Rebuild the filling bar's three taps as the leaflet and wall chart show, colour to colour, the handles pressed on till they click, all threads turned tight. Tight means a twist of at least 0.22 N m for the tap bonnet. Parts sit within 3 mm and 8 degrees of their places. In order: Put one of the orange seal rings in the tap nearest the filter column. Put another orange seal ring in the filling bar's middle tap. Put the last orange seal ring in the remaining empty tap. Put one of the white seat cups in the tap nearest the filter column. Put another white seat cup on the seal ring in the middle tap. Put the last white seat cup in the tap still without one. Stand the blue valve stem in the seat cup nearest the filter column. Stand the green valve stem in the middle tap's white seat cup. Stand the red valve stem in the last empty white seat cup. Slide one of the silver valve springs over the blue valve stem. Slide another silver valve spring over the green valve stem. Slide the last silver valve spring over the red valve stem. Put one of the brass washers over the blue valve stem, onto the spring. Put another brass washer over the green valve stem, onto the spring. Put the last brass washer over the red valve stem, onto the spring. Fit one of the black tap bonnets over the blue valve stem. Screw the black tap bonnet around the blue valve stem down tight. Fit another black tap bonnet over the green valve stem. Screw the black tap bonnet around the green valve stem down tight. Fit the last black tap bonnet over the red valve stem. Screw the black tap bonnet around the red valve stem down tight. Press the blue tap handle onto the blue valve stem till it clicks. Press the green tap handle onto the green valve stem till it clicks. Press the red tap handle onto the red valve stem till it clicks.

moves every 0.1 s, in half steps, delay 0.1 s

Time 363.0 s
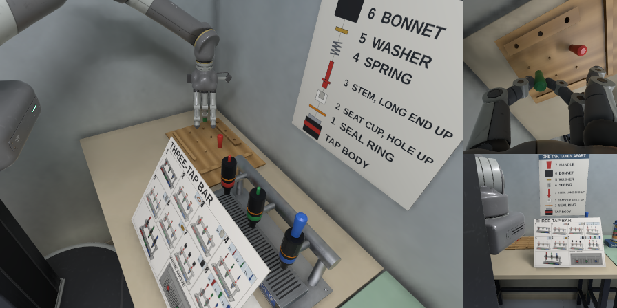C540 R485644485501600495510495401017t500479675i530601674m500519677r470599675e410527448

R528440410498480502500
R528448408498478502500r500497501
R528452406500476500500
R529452404500476500500
R529454404498476502500
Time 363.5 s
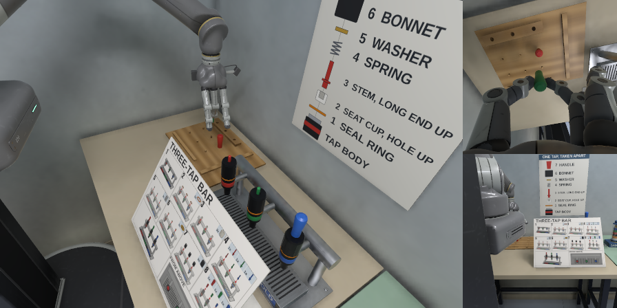C540 R493628460502600496531496405017t500479675i530602674m500519677r470595676e412508438

R531458404498474502500
R531460402498474500500
R529460402500474500500
R531462402500472500500
R531464400498472500500
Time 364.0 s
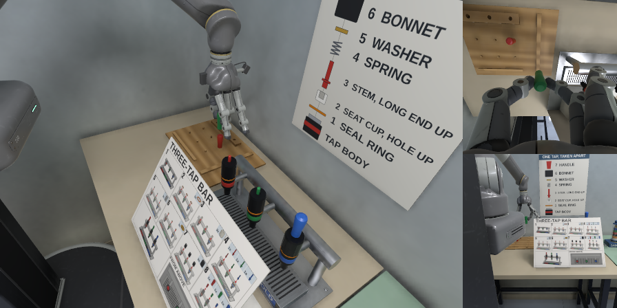C540 R501617432503600497554496416017t500479675i530602674m500519677r470595676e416496424

R531466400498474500500
R531468400498474500500
R531468398500474500500
R531470400500474500500
R531470400498476500500
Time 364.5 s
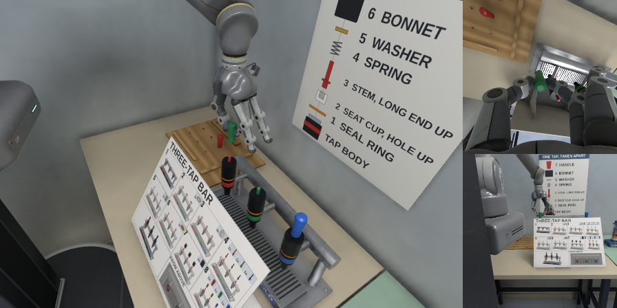C540 R510608404504600497575495433017t500479675i530602674m500519677r470595676e422490409

R531472400498478500500
R531474398500478500500
R531476396500480498500
R531478398500482498500
R529484404498484500500
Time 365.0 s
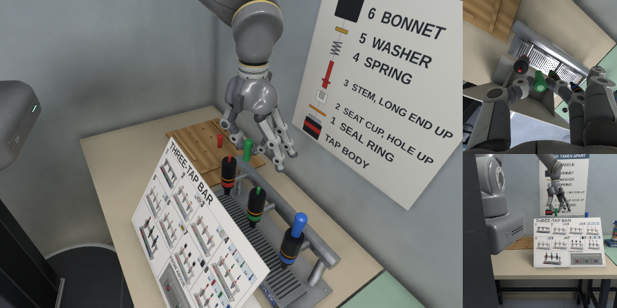C540 R519600375505600497587494451017t500479675i530602674m500519677r470595676e428487395

R528492412498488500500
R522502434500492498500
R511510459500494498500
R505508484
R502502498
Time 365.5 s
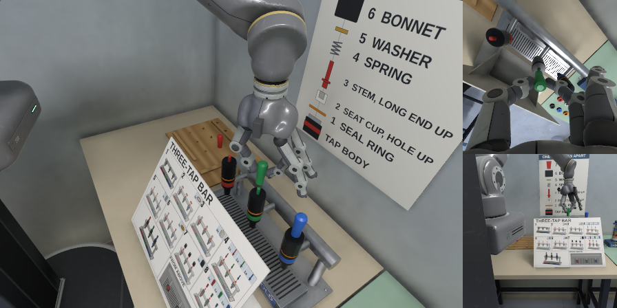C540 R525600357505600498591494460017t500479675i530602674m500519677r470595676e434490385

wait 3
R500500500
hold
hold
R500508500
R498516500
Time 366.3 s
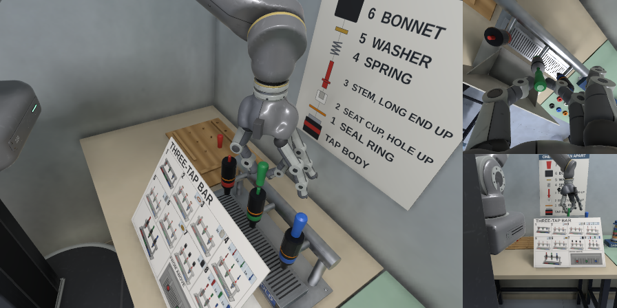C540 R525600357506600497591494460017t500479675i530602674m500519677r470595676e435490385

R498518500
R500518500
R500518500
R500518500
R500514500
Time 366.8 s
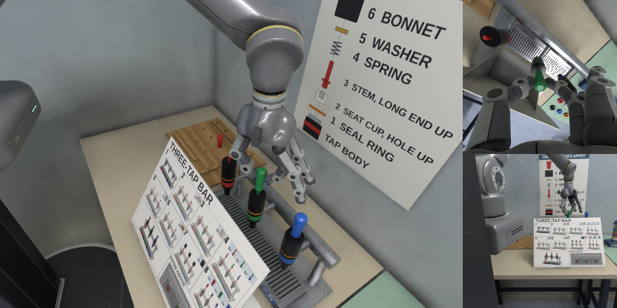C540 R525605357506600497591494460017t500479675i530602674m500519677r470595676e436492385

R500512500
hold
R500502500
hold
hold
Rt500519493i500506496m500473488
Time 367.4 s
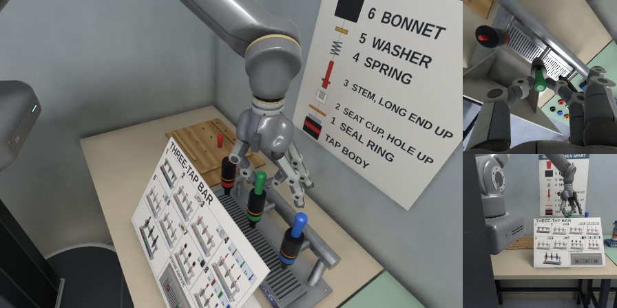C540 R525608357506600497591494460016t500479675i530602674m500518677r470595676e437493385

Rt500521491m500469485
R500504500t500521491m500468485
R500508500t500521491m500468484r500499500
R500512500
R500518500
R498518500
R498518500
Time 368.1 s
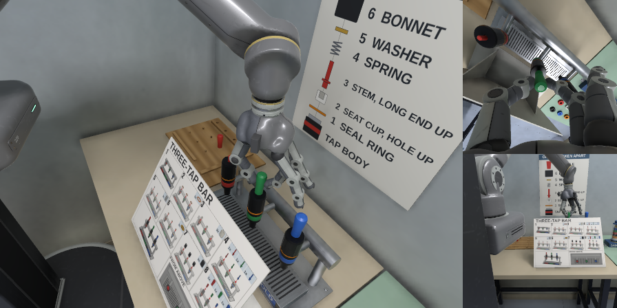C540 R525608357506600497591493460015t500480675i530603673m500519677r470594676e437493385

hold
hold
R500508500
R500502502
R500496500
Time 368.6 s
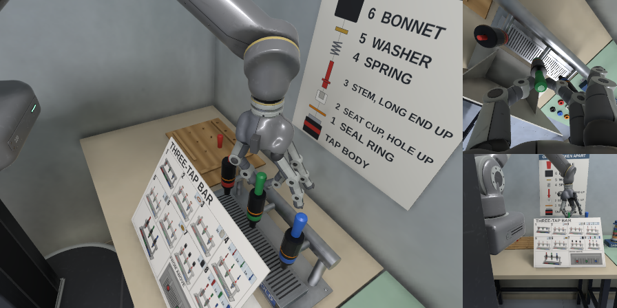C540 R525608357506600497591493460015t500480675i530603673m500519677r470594676e437493385

R498490500
hold
R500492500
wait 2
Rt500511496i500502499m500483494
Rt500501500i500501500m500499500
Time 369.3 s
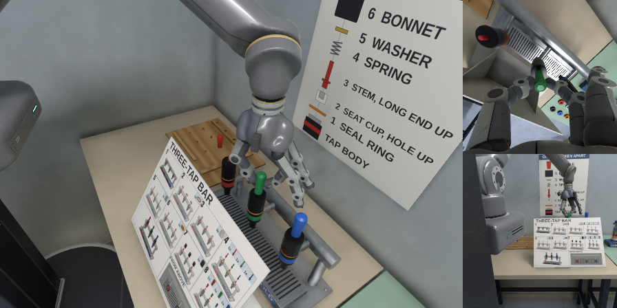C540 R525608357506600497591494460016t500479675i530603673m500518677r470594676e437493385

Rt500499500m500501500
Rt500497499m500502499
Rt500497499i500499501m500503499
Rt500492500i500506496m500507500r500509496
Rt500492500i500513491m500507500r500516491
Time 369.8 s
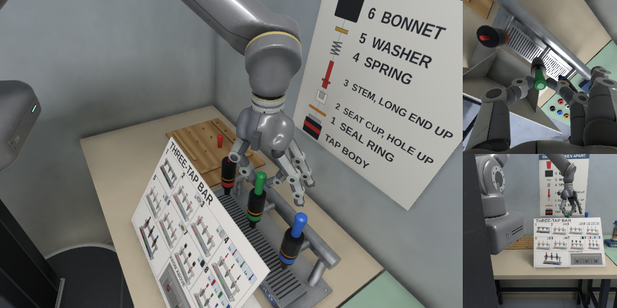C540 R525607357506600497591494460023t500476675i530604673m500522678r470594676e437493385

Rt500494500i500511492r500521488
Rt500497500i500511492r500519487
Ri500510492r500515490
R500490500i500509493r500509493
R500472500r500505496
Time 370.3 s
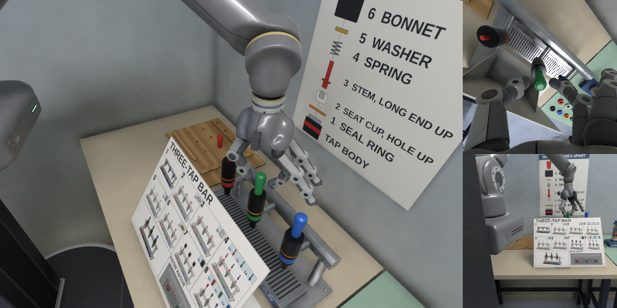C540 R525607357506600497591494460037t500469675i530619662m500529678r470619661e437493385

R500458502i500503497
R498452504
R495460520i500503497r500501499
R489480549i500504496
R483504575
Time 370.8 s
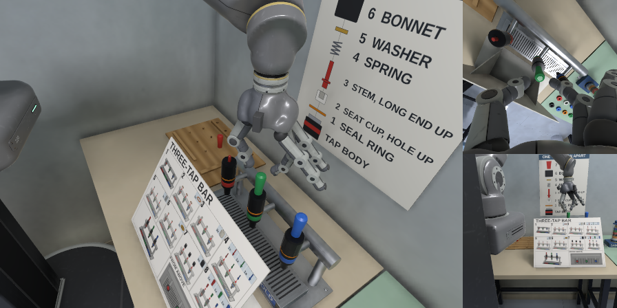C540 R524596359506600497591493460037t500469675i530622660m500529678r470624657e433489385

R481520596
R477534600
R477540600
R479544600
R479546598
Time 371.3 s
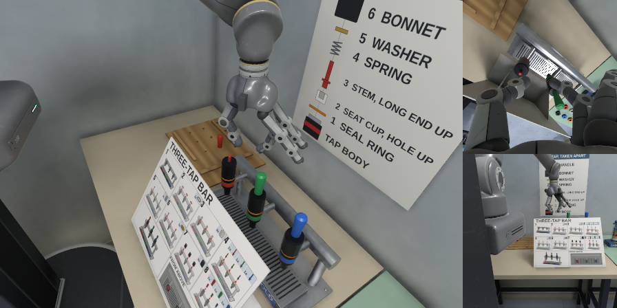C540 R519603384506600497591494460037t500469675i530622660m500529678r470625657e428488396

R479548598502500502500
R479550596
R481550596
R479550596
R479550596
